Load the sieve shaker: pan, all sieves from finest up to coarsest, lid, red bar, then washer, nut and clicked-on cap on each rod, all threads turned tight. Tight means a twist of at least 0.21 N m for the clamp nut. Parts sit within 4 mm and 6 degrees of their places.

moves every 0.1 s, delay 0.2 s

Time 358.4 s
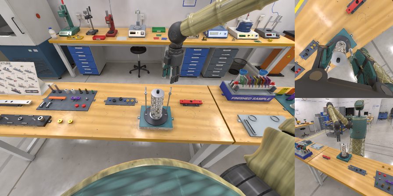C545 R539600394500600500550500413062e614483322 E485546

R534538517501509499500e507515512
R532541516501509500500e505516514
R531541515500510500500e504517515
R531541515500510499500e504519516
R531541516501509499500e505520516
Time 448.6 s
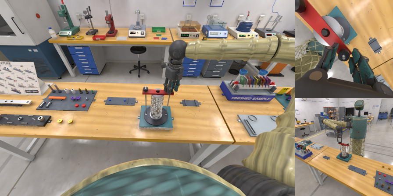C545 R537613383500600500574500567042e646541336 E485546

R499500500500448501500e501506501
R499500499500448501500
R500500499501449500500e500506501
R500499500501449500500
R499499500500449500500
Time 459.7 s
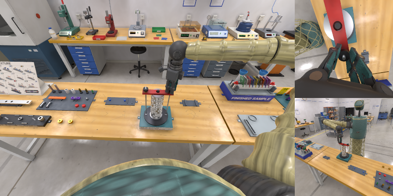C545 R537614383500600501567499575026e647541336 E485546

R500500500499551500500e499496500
R500500500499552500500
R500500500499552500500e500496499
R500500500499551500500
R500500500499552500500e500496499
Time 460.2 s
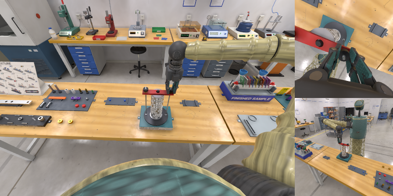C545 R537614383500600501599500489026e646538336 E485546

R500500500499552500500
R500500500499551500500e500496499
R500500500500551500500
R500500500500550500500
R500500500500535500500e500497499
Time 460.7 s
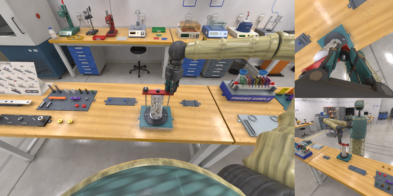C545 R537614383500600500548500412026e645535335 E485546

hold
hold
R500500500500500500500
hold
R500500500500500500516
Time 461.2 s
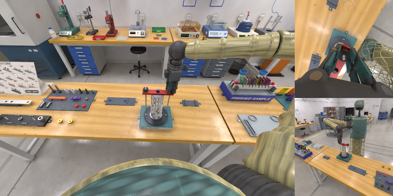C545 R537614383500600500509500400026e645534335 E485546

hold
hold
hold
R499500499500498500500
R499500499500483500500
R500500500500463500500
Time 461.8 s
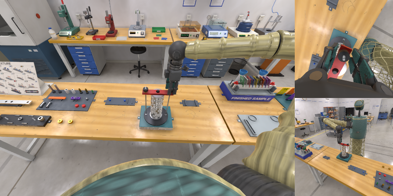C545 R537614383500600500509500400042e645535335 E485546

R500499500500451501500e501508501
R499499500500448501500
R499500499500449500500e502507501
R499500500500449500500
R499500500500448500500e502506501
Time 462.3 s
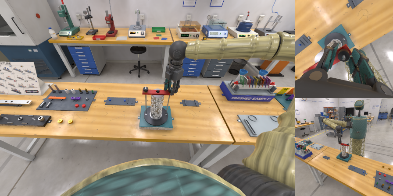C545 R537614383500600500574500433042e645537335 E485546

R500500500500448500500
R500500499500448500500e502506501
R500499499500449500500
R499500499500449500500e502506501
R499500500500448500500
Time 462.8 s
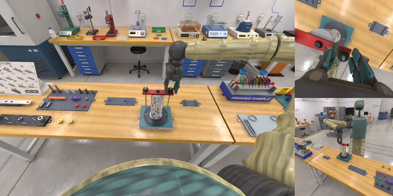C545 R537614383500600500597500523042e646540336 E485546

R499500500500448500500
R499499500500449501500e501505500
R499499499500449501500
R500500499500449500500e501506501
R500500500500448500500
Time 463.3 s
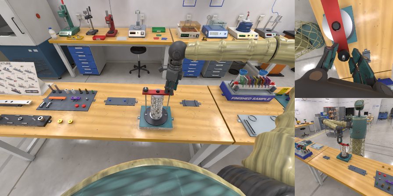C545 R537614383500600500538500593042e647542336 E485546

R499500500500448500500
R499499500501448500500e501506501
R500499499501448500500
R500500499500449501500
R499500500500449501500e501504500
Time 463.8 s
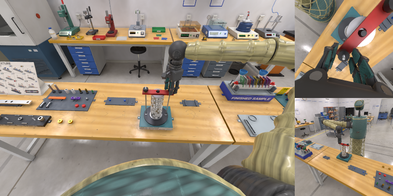C545 R537614383500600500445500584042e647545337 E485546

R499500500500448500500
R500500500500448500500e500505501
R500500499500448500500
R500500499500448500500
R499499500500449500500e499504502
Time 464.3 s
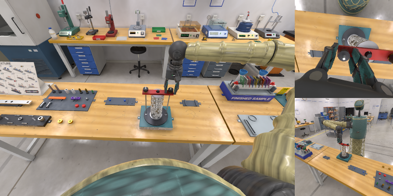C545 R537614383500600500400500504042e647547337 E485546

R499499500500460500500
R499500500500480500500
hold
hold
R499500499500500500473
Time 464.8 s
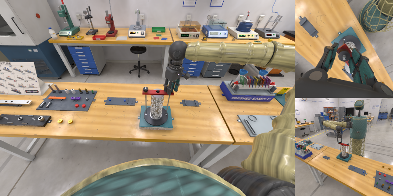C545 R537614383500600500419500442042e647548337 E485546

hold
hold
hold
hold
hold
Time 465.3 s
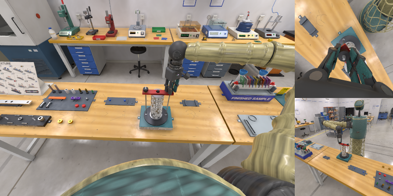C545 R537614383500600500419500442028e647548337 E485546

R500499500500512500500
R500500500500532500500
R500500500500546500500e499499500
R500500500500551500500
R500500500500552500500
R500500500500552500500e498497500
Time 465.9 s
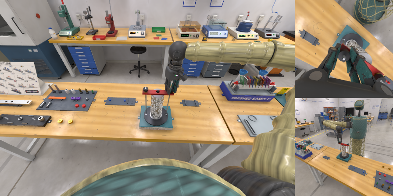C545 R537614383500600500401500487028e647547337 E485546

R500500500500552499500
R500500500500552499500e500498500
R500500500500552499500
R500500500499552499500
R500500500499551499500e499495500
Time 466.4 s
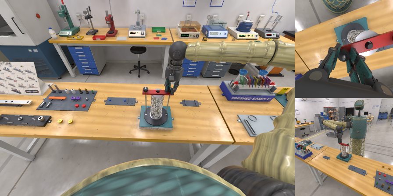C545 R537614383500600500433499574028e647545337 E485546

R500500500499551499500
R500500500499552499500e500497500
R500500500499552499500
R500500500499552500500
R500500500499551500500e499496500
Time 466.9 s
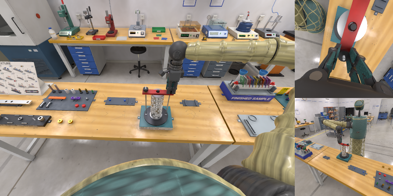C545 R537614383500600501522499597028e647542336 E485546

R500500500499552500500
R500500500499552500500e498496500
R500500500499552500500
R500500500499552500500e499497500
R500500500499552500500
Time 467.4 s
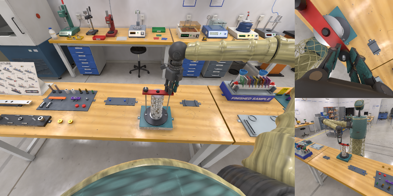C545 R537614383500600501592500538028e646540336 E485546

R500500500499552500500e499497500
R500500500499551500500
R500500500499552500500
R500500500499553500500e499495499
R500500500500553500500
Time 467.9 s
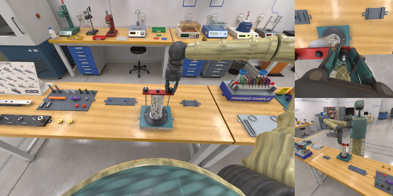C545 R537614383500600500585500447028e645537336 E485546

R500500500500553500500e499495499
R500500500500548500500
R500500500500530500500
hold
hold
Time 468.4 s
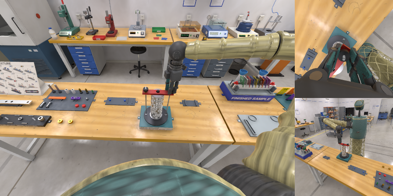C545 R537615383500600500516500401028e645535335 E485546

R500500500500504500515
hold
hold
hold
hold
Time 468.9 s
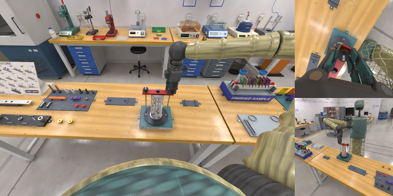C545 R537615383500600500512500401042e645534335 E485546

R499495499
R499488499
R498476500e500494497
R498464500500500500489e499491496
R491459504e492485500
